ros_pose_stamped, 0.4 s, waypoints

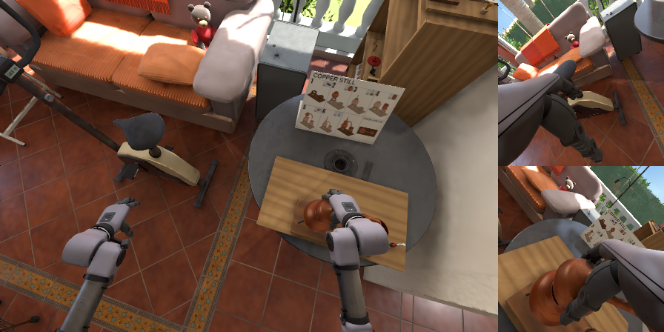R 325 -291 1023, -2 -2 -100, 100 -2 -2, 91, tips 16 -9 124, 25 98 126, 5 97 125, -15 94 121, -38 93 108. L 340 411 985, 0 0 -100, -100 0 0, 96, tips 15 12 123, 26 -105 124, 5 -106 125, -16 -106 122, -40 -102 103. Base. Camera 216 -3 1777, 36 -2 -93, -5 -100 0
right_pose: {position: {x: 0.3253, y: -0.2907, z: 1.0225}, orientation: {x: 0.713, y: 0.701, z: -0.015, w: 0.003}}
right_gripper: {position: 0.0908}
right_thumb: {thumb_x: 0.0156, thumb_y: -0.0085, thumb_z: 0.1242}
right_index: {index_x: 0.0252, index_y: 0.0980, index_z: 0.1263}
right_middle: {middle_x: 0.0050, middle_y: 0.0966, middle_z: 0.1254}
right_ring: {ring_x: -0.0150, ring_y: 0.0935, ring_z: 0.1214}
right_little: {little_x: -0.0377, little_y: 0.0929, little_z: 0.1076}
left_pose: {position: {x: 0.3396, y: 0.4109, z: 0.9854}, orientation: {x: -0.707, y: 0.707, z: 0.000, w: 0.000}}
left_gripper: {position: 0.0960}
left_thumb: {thumb_x: 0.0150, thumb_y: 0.0120, thumb_z: 0.1231}
left_index: {index_x: 0.0259, index_y: -0.1054, index_z: 0.1244}
left_middle: {middle_x: 0.0050, middle_y: -0.1062, middle_z: 0.1253}
left_ring: {ring_x: -0.0161, ring_y: -0.1063, ring_z: 0.1217}
left_little: {little_x: -0.0397, little_y: -0.1020, little_z: 0.1032}
base: {forward: 0.0000, left: 0.0000, turn_left: 0.000}

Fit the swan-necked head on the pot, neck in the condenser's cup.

right_pose: {position: {x: 0.3267, y: -0.2903, z: 1.0079}, orientation: {x: 0.716, y: 0.698, z: -0.027, w: 0.009}}
right_gripper: {position: 0.0764}
right_thumb: {thumb_x: 0.0175, thumb_y: 0.0304, thumb_z: 0.1262}
right_index: {index_x: 0.0242, index_y: 0.0780, index_z: 0.1286}
right_middle: {middle_x: 0.0050, middle_y: 0.0788, middle_z: 0.1244}
right_ring: {ring_x: -0.0151, ring_y: 0.0936, ring_z: 0.1215}
right_little: {little_x: -0.0380, little_y: 0.0931, little_z: 0.1080}
left_pose: {position: {x: 0.3396, y: 0.4112, z: 0.9853}, orientation: {x: -0.707, y: 0.707, z: 0.000, w: 0.000}}
base: {forward: 0.0000, left: -0.0001, turn_left: 0.000}
